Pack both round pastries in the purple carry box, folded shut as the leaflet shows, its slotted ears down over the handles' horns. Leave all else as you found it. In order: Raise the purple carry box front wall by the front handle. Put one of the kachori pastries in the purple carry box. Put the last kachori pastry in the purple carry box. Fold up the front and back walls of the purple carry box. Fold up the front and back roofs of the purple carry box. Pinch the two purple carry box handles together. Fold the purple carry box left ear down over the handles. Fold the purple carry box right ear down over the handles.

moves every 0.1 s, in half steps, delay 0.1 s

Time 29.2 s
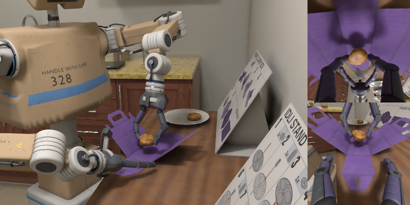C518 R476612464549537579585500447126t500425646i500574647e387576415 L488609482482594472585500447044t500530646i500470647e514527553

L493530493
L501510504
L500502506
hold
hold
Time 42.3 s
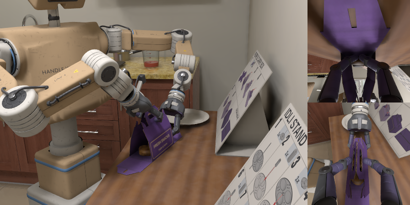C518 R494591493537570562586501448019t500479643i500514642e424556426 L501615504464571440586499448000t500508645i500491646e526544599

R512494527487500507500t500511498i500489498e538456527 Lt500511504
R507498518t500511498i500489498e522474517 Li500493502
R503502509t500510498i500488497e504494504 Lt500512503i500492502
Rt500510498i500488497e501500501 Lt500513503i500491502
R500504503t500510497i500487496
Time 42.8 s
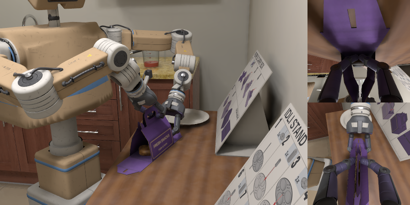C518 R496591496534575557586500448007t500486643i500509642e428550429 L501615504464571439585499448000t500509645i500493646e526544599

R500504503t500510497 Lt500514504i500489503
R499504504t500510497i500487496
Rt500510497 Li500488503
Rt500510497 Lt500514504i500487503
Rt500510497i500488496
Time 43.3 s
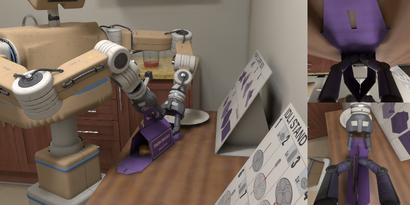C518 R496592496534575557586500448000t500491643i500506643e428551429 L501615504464571439586499448000t500510645i500493646e526544599

Rt500510496 Lt500515505i500486504
Rt500510496i500487495 Li500485504
hold
R500498503t500515493i500481490 L496504501t500522504i500478503
R500500503i500480489 L499494504504498499500t500523504i500476502
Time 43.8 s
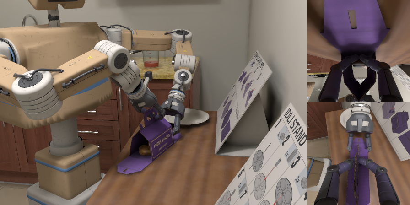C518 R496592496534575557586500448000t500491644i500505643e428551429 L501614504464571439586499448002t500510645i500492646e526544600

R500504503t500516492i500480489 L500490506t500524504i500475502
R497508503i500479489 Lt500520503i500478502
R496514501 Lt500513501
R496524501 L493494496t500496498i500502499
R496530501 L504488513503500500500t500481494i500518494
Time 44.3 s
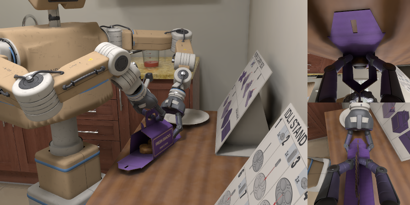C518 R497594496534574557586500448000t500492644i500505643e428552429 L502614506465572440586500449035t500528648i500476647e526543601

R496532501 L527476551506500497500t500472490i500531488
R496528501 L548474587510500493500t500474489i500533485
R496522501 L554480598513500493500t500486494i500520491
R497516500 L556488601516500493500t500509504i500488506
R497510500 L556494598514500492500e479474551
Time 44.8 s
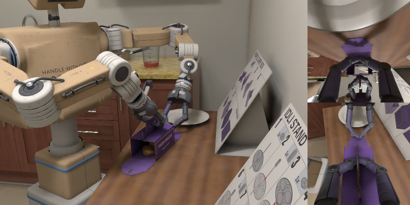C518 R497599497534574558586501448000t500493643i500506644e427556430 L513610525469578446586500449000t500508643i500496642e523538615

R497492500 L545496584513502493500
R496458501t500514493i500477487 L523496547
R497428500
R496416499 L497498500
R496426499t500511495i500484492e506446497 L488500484
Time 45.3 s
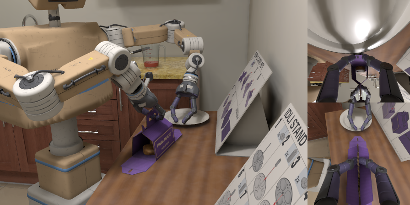C518 R497588497534574557585500448000t500492644i500506644e429549429 L520610536470582451586500449015t500516646i500484647e521535621

R494456500t500506498i500493497e503462497 L470506451
R497490500t500507497i500490496 L459504434
R496518499t500510496i500487494 L467488449
R497532500t500512494i500483491 L482476473
R496540501t500514493i500480489 L490472487
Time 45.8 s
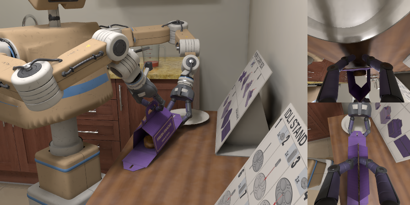C518 R496586497534574558586501448000t500492644i500506645e429547429 L514609525470582451586500449016t500516646i500484647e523535612

R497542500t500515492i500477487 L490472490
R496546499i500479488 L488470484
R496544499t500508496i500488494 L485466479
R496536499t500506497i500491496 L483466474
R496528499t500508496i500488494 L481468471
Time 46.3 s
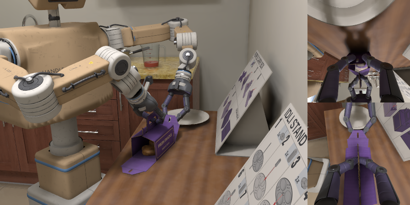C518 R496597497534574558586501448000t500492644i500506645e427554429 L511602521470582451586500449016t500516646i500484647e524532609

Rt500510495i500484492 L479474470
Rt500512494i500481490 L481476469
Rt500514493i500478488 L482482473
Rt500516492i500476486 L486488480
L492492489
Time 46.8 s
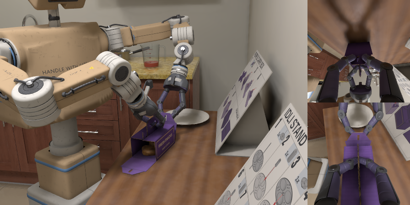C518 R497599497534574558586501448000t500492644i500506645e427555429 L507597514470582451586500449016t500516646i500484647e525529603

Ri500475486
hold
hold
R499504499 L490496496500490500500
R500506497 L485494490500484500500
R500506497 L482494484500488500500e500490486
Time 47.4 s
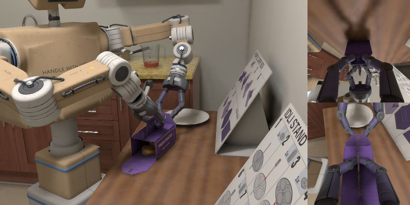C518 R497599497534574558586501448000t500493644i500506645e427555429 L506596513472582449588500452016t500516646i500484647e525529603

L485494481e502492479
L489494483
L492496486
L492496486
L490498484
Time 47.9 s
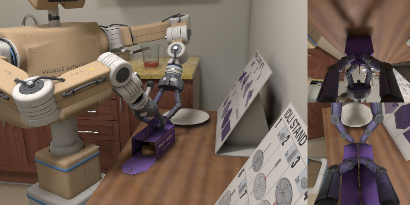C518 R497599496534574558586501448000t500493644i500506645e427555429 L503596509474582449589500455016t500516646i500484647e525528599

L490502484
L489506486
L492508489
L493510490
L493510493
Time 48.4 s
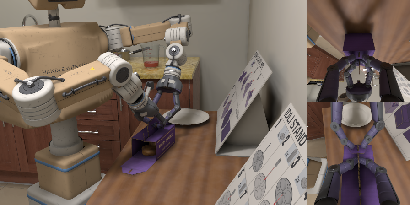C518 R497599496534574558586501448000t500493644i500506645e427555429 L502597506474582449589500455015t500516645i500484646e526529595

L494508497t500501501i500499500
L496506499
Lt500502501
hold
Li500499501
Rt500512494i500480489 Lt500503502
R496500499t500504498i500493497
R496496499t500499500i500501500
R496492499t500497500i500503500 Lt500504502
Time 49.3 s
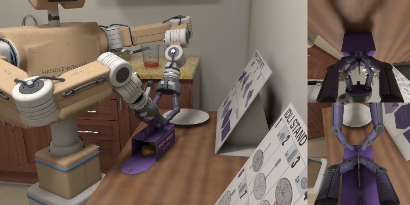C518 R497599496534574558586501448000t500493644i500507645e427555429 L501598505474581448589500455015t500515646i500484647e526530595

R496488499499498499500t500495500i500505500
R493484490503490497500t500492501i500508500
R485482473507484496500i500507501 L496504501t500505502
R470484440511488495500t500496502 L496496501
R456486412514494492500t500498501 L494490497
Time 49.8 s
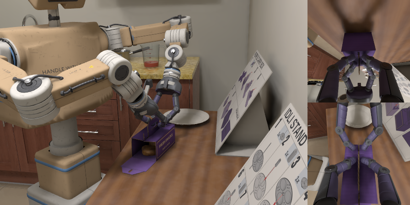C518 R495596493532572562589500454015t500484645i500515646e424554425 L501598505474581448589500455015t500516646i500484647e526529595

R446490396517498492500 L485490476504500499500t500504501
R446494399517500492500e413510442 L474492453507500496500t500499499
R445504397519500490500 L468496442507500496500t500497499i500500499
R446516402519498490500 L470498440507500496500t500497499
R449530404520500492500 L470500440507500496500t500498499
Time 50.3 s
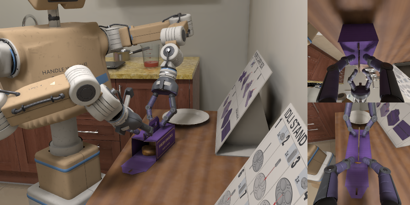C518 R482596467536559572589499455017t500483646i500516646e400558411 L497597496476584452589500455018t500518647i500484647e525527580

R453542412516500493500 L471498444507500496500
R457558419510500496500 L479498467e484488449
R463566430
R477546459501500499500 L500498503
R490516487500500500500
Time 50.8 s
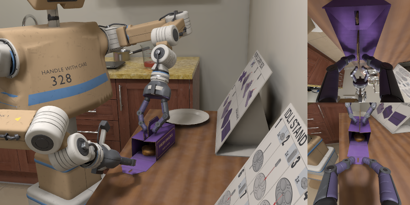C518 R472609446539550577589500455017t500483646i500516646e392560409 L492597486477587456589500455016t500516646i500484646e522524570

hold
hold
hold
hold
R500498506
L500498506
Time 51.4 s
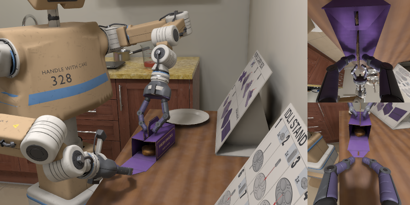C518 R471610445539550578589500455017t500483646i500516646e392560409 L492597486477587455589500455016t500516646i500484646e522524570

R500496506
hold
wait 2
L500498500t500495500i500504500
L499500499
R499498504500502500500 L499502499t500495500
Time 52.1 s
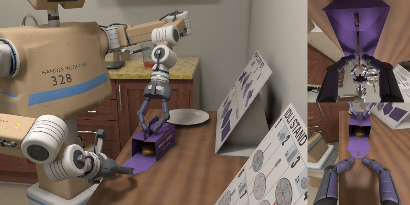C518 R471610446539550578589500455017t500483646i500516646e393560409 L492597486477587455589500455013t500514646i500485646e522525570

L496504499t500495500i500504500
R497498503 L497504497499502499500t500495500i500504500
Lt500495500
L499500501t500496500i500504500
L499494501t500501500i500501500
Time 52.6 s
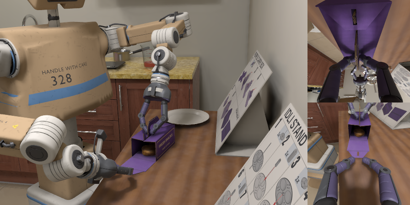C518 R471610446539550577589500454017t500483646i500516646e392561409 L492598485477586455589500454001t500507646i500490646e521525569

L497476503t500493496i500511495
L499452501t500485492i500521489
L500438503t500479488i500529483
R501496510 L499440504
R514496537 L499462504
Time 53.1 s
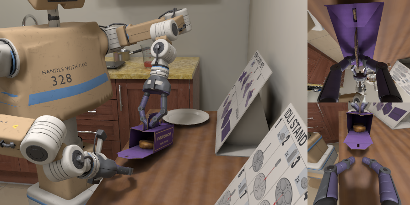C518 R472610446539550577589500454017t500483646i500516646e392561409 L492588485478586455589500454000t500505645i500492645e521520570

R529496564 L499484501
R527492560 L500510503
R516488537 L500526503
R507482518 L499532504
R504478513497500500500 L497528503
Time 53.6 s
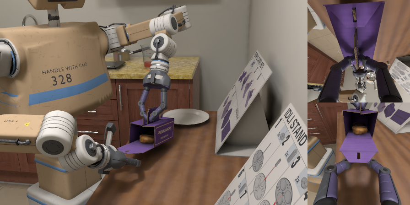C518 R477608456539550577589500454017t500483646i500516646e395564411 L492591485477587455589500454000t500505645i500492645e521521569

R505470517496500501500 L499524501500500500500
R508464523496500501500 L497526503
R511464528496500501500 L500528503
R514466531496500501500 L499526504
R515470533494500503500 L500516503
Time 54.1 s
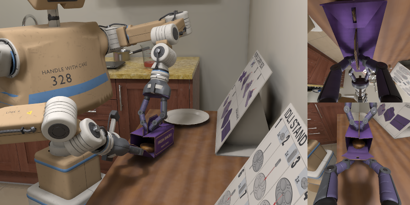C518 R479602461539553575589500454017t500483646i500516646e397562411 L492597485477587456589500454000t500505645i500492645e521526569

R514474534
R512480533497500503500
R509484527e518490505
R505490517497500500500
hold
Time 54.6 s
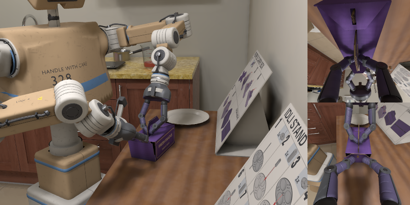C518 R483597468538556574589500454017t500483646i500516646e401560412 L492598485477587455589500454000t500505645i500492645e522526569

R500498503
hold
hold
R500496508 L499502504
R501494516499500501500 L499504504
R504492521497500503500
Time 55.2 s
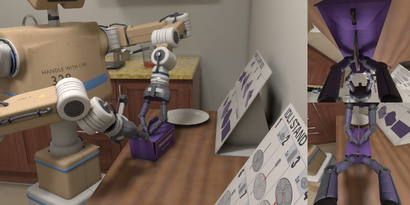C518 R483597469538556574589500454017t500483646i500516646e402560413 L492598485477586455589500454000t500505645i500492645e522526569

R508492523494500503500
R508492520491500503500
R505492517490500504500
R505494517489500505500
R507498518487500507500
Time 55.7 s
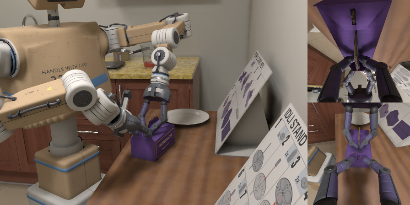C518 R485596473536563569589500454017t500483646i500516646e407557414 L492599485477586455589500454000t500505645i500492645e522526569

R507502518486500508500i500501500 Lt500482491i500529483
R507504518484500507500t500499501
R505506517484500507500
R503506514484500507500
R501506510489500505500
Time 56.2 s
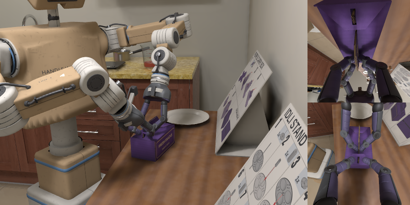C518 R486597477532572562589500454017t500483646i500517646e415553418 L492598485477586455589500454000t500505645i500492645e522526569

R501506507490500504500e518478507
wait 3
Lt500491496i500515493
L497502503t500501500i500501500
Rt500498500 L497500503t500502500i500498500
L497498503t500504500i500496500
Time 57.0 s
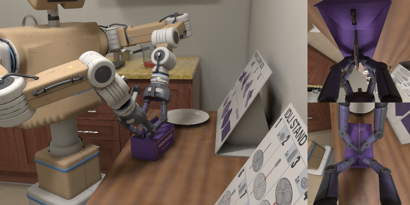C518 R487598477529576558589500454017t500483646i500517646e417550418 L492599485477587455589500454000t500507646i500491646e522526569

R497494500 L500490506t500512500i500489500
R493482496 L504478513t500523499i500477500
R485456476500500500500e486468486 L514454531t500519500i500482500e502466534
R475438454t500501500e474448476 L522434551t500511500i500490500e503458555
R470438437e465442470 L531438567i500498501
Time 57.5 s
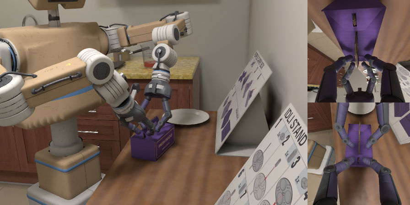C518 R485591472530576557589500454019t500481646i500517646e413544415 L495591491478586455589500454041t500529645i500471646e522521576

R470456432e461454474 L537460573
R470468420e457456475 L547474580
R472478422e461460480 L550484586
R482486447e478470491 L552484589
R490494481 L547488586
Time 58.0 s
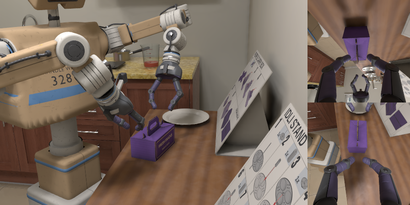C518 R478584455530576558589500454018t500482646i500517646e402534409 L505584509477586455589499454041t500529646i500472647e523519598

L529490553
L510496521
hold
hold
hold
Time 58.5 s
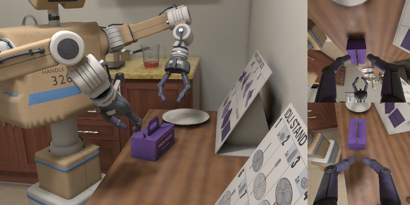C518 R478584454529576558589500454018t500482646i500517646e402534410 L511583518477587455589500454041t500529646i500472647e523519605

hold
R497498500 L497496500
L496496499
R496498499
L497498500
hold
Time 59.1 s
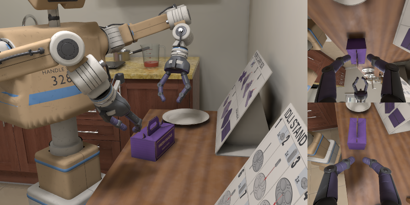C518 R478584454529576558589500454018t500482646i500517646e402534409 L511583518477587455589500454041t500529646i500472647e523519604

hold
hold
hold
hold
hold
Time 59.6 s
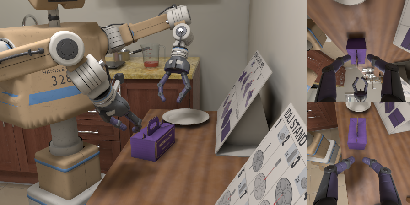C518 R478584454529576558589500454018t500482646i500517646e402534409 L511583518477587455589500454041t500529646i500472647e523519604

hold
hold
hold
hold
hold
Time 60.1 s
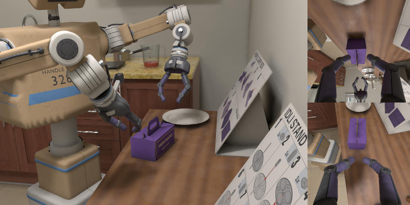C518 R478584454529576558589500454018t500482646i500517646e402534409 L511583518477587455589500454041t500529646i500472647e523519604

done
